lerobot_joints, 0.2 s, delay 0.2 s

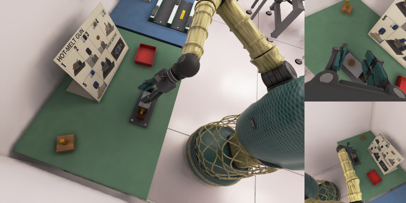R joints 118 44 76 119 -106 -68 -111, 757 -91 168, 62 11 -77, 19 -98 1, 52. Torso joints 504. Camera 808 286 825, -11 -46 -88, -99 1 12
{"j1.pos": 118.0, "j2.pos": 44.3, "j3.pos": 75.6, "j4.pos": 118.6, "j5.pos": -106.4, "j6.pos": -68.4, "j7.pos": -111.4, "grip.pos": 46, "t1.pos": 504.5}

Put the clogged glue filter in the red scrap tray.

{"j1.pos": 115.6, "j2.pos": 44.5, "j3.pos": 74.4, "j4.pos": 119.6, "j5.pos": -110.0, "j6.pos": -67.2, "j7.pos": -109.5, "grip.pos": 31, "t1.pos": 505.4}
